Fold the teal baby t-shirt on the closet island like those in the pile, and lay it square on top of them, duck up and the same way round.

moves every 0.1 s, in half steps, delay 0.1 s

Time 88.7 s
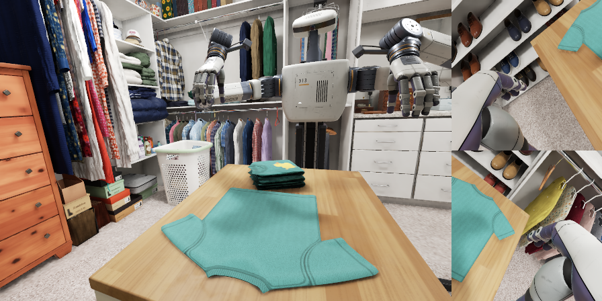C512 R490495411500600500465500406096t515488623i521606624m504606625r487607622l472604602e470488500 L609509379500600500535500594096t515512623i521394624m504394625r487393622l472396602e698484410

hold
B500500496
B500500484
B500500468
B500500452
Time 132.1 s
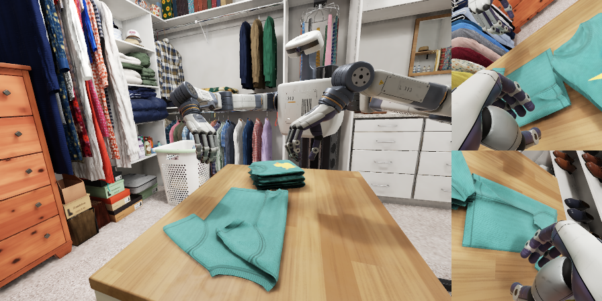C512 R480539399492599493566500425036t515521624i521572625m504572625r487573622l472574609e493497494 L550536381499600493599500485023t515472624i521434626m504434626r488433622l472431609e653509384

R493500510 L493500504500504500500 B501498506
R491502511501504499500 L489500503 B501498507
R491500514 L489500505500504500500 B501498508
R488500517500504500500 L487500507500504500500 B501497509
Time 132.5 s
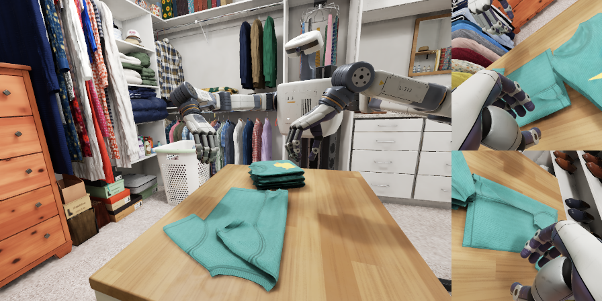C512 R479539399492599493566500425036t515521624i521572625m504572625r487573622l472574609e491497495 L550536381499600493599500485023t515472624i521434626m504434626r488433622l472431609e652509385

R488500517500504500500 L486500508500504500500 B501497511
R487500521500506500500 L483498508500504500500 B502497512
R485500522500506500500 L480500508500506500500 B502496513
R484502524500506500500 L480502508500506500500 B502496514
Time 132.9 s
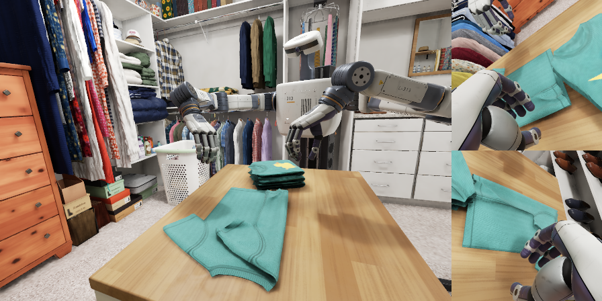C512 R480539399492599493566500425036t515521624i521572625m504572625r487573622l472574609e488497495 L550536381499600493599500485023t515472624i521434626m504434626r488433622l472431609e652510386

R482500525500506500500e481494532 L477500511500506500500 B502496515
R481500526500506500500 L477500511500506500500e476502495 B502495516
R479498528500508500500 L477500511500508500500 B502495517
R479496531499508499500 L474496511500508500500 B502495518
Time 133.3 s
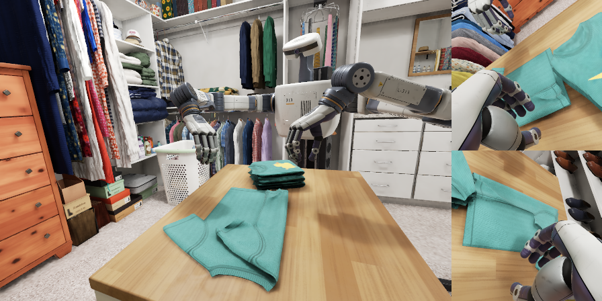C512 R479539399492599493567500425036t515521624i521572625m504572625r487573622l472574609e483496497 L550537381499600493599500485023t515472624i521434626m504434626r488433622l472431609e651511388

R479502533500508500500 L473502512500508500500 B502494519
R478500532500508500500 L471502510500508500500 B502493520
R476500533500508500500 L470500512500510500500 B502493521
R475500535500510500500 L468500513500510500500 B502494522
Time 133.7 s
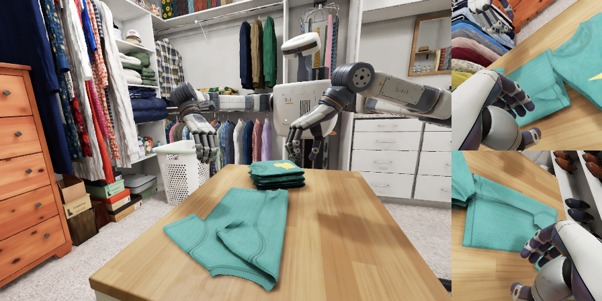C512 R479539399492599493566500425036t515521624i521572625m504572625r487573622l472574609e477496499 L550536381499600493599500485023t515472624i521434626m504434626r488433622l472431609e651511390

R476500536500510500500 L468500513500510500500 B502494522
R475500535500510500500 L467500512500508500500 B502493523
R472500537500510500500 L467500512500508500500 B502492524
R471500539500510500500 L464500515500510500500 B502492524
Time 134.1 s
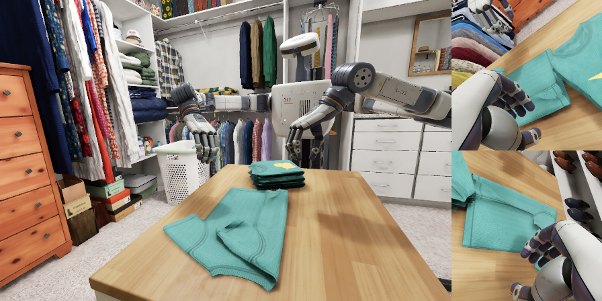C512 R480539399492599493566500425036t515521624i521572625m504572625r487573622l472574609e471496500 L550536381499600493599500485023t515472624i521434626m504434626r488433622l472431609e650511393

R471500539500510500500 L464500515500512500500 B502492524
R472500537500510500500 L464500512500512500500 B502492525
R472500537500510500500e480492543 L464500512500510500500 B502492526
R471500539501510499500 L463500513500510500500 B501492526
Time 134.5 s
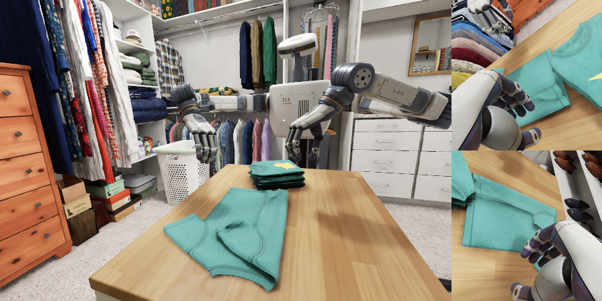C512 R479539399492599493566500425036t515521624i521572625m504572625r487573622l472574609e465496500 L550536381499600493599500485023t515472624i521434626m504434626r488433622l472431609e649511397

R471500539501512499500 L463500513500510500500e463496496 B501491526
R469500540500512500500 L463498513500512500500e463492496 B501491526
R469500540500512500500 L461500512500512500500 B501491527
R469502540500510500500 L461502512500512500500 B501492527
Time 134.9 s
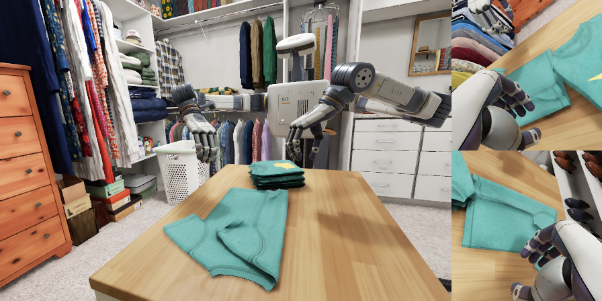C512 R479539400492599493566500425036t515521624i521572625m504572625r487573622l472574609e458495500 L550536381499600493599499485023t515472624i521434626m504434626r488433622l472431609e648511403

R471498536500510500500 L460500510500510500500 B501491526
R469500537500510500500 L460500510500510500500 B501491526
R468500539500512500500 L460500510500510500500 B501491526
R466500537500512500500 L460500510500512500500 B500492526
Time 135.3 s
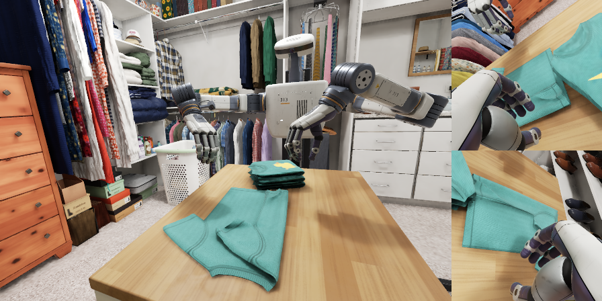C512 R479539399492599493566500425036t515521624i521572625m504572625r487573622l472574609e453495499 L550536381500600493599499485023t515472624i521434626m504434626r488433622l472431609e646511407

R471500536500512500500 L462500509500512500500 B500491526
R471500536500510500500 L463498510500510500500 B500491526
R469502534500510500500 L462500509500510500500 B500491526
R468502533500510500500 L462500509500510500500 B499492525
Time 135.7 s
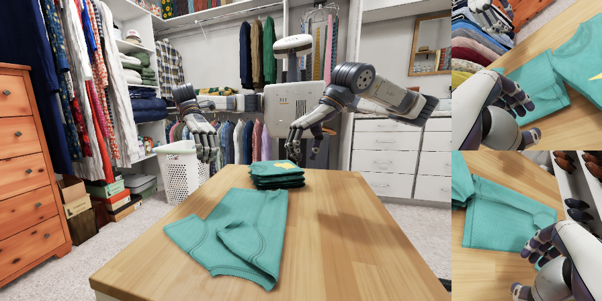C512 R480539399492599493566500425036t515521624i521572625m504572625r487573622l472574609e449495499 L550536381500600494599499486023t515472624i521434626m504434626r488433622l472431609e644511410

R471500533500510500500 L463500507500510500500 B499492524
R471498533500510500500 L466500508499510501500 B500493524
R472500532500510500500 L466500508500510500500 B500493523
R472502529501510499500 L464502506500510500500 B499493523
